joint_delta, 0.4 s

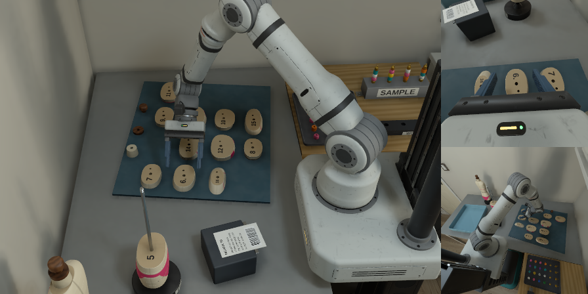R joints 40 49 106 42 65 23, 473 -172 75, 7 74 -67, 99 -11 0, 78. Torso joints 538. Base. Camera 404 871 1153, -2 -72 -70, -100 4 0

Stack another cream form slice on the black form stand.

R502516495500488492500
